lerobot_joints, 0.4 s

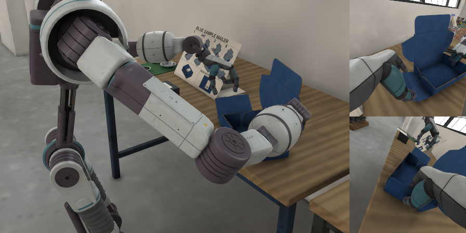R joints 57 42 -61 85 95 -61 -62, 657 -140 850, 2 6 -100, 4 100 6, 0, tips 22 44 152, 25 69 153, 9 56 76. L joints 30 51 -28 106 68 -49 22, 645 222 951, -4 -50 -87, -97 22 -9, 47, tips 22 -10 153, 21 -99 154, 9 -55 93. Torso joints 556. Base. Camera -107 -1374 1741, 27 84 -47, 95 -31 -2
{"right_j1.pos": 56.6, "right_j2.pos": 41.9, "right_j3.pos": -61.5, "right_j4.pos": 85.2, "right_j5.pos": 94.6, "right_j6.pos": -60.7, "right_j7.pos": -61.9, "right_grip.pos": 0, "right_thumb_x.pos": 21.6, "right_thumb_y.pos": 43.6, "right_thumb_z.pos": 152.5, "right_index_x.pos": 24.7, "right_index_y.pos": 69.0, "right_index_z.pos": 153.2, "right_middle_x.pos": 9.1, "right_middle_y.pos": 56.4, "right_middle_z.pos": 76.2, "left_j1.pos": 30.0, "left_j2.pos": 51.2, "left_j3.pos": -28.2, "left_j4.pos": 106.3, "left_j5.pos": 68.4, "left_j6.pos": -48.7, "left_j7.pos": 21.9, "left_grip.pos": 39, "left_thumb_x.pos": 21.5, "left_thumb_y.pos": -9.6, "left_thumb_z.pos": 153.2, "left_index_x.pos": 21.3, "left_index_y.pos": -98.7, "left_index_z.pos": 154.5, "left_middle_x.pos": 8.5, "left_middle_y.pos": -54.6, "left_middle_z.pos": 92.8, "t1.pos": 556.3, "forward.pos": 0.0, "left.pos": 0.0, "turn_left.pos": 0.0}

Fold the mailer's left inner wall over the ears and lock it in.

{"right_j1.pos": 56.4, "right_j2.pos": 41.6, "right_j3.pos": -61.4, "right_j4.pos": 84.2, "right_j5.pos": 95.1, "right_j6.pos": -60.9, "right_j7.pos": -62.6, "right_grip.pos": 0, "right_thumb_x.pos": 22.7, "right_thumb_y.pos": 53.4, "right_thumb_z.pos": 149.5, "right_index_x.pos": 25.3, "right_index_y.pos": 63.2, "right_index_z.pos": 151.3, "right_middle_x.pos": 9.1, "right_middle_y.pos": 55.4, "right_middle_z.pos": 78.6, "left_j1.pos": 33.1, "left_j2.pos": 53.5, "left_j3.pos": -29.0, "left_j4.pos": 103.1, "left_j5.pos": 75.5, "left_j6.pos": -52.1, "left_j7.pos": 10.2, "left_grip.pos": 31, "left_thumb_x.pos": 21.5, "left_thumb_y.pos": -15.4, "left_thumb_z.pos": 153.2, "left_index_x.pos": 21.3, "left_index_y.pos": -95.6, "left_index_z.pos": 154.5, "left_middle_x.pos": 8.5, "left_middle_y.pos": -53.6, "left_middle_z.pos": 92.8, "t1.pos": 555.6, "forward.pos": 0.1, "left.pos": 0.0, "turn_left.pos": 0.0}
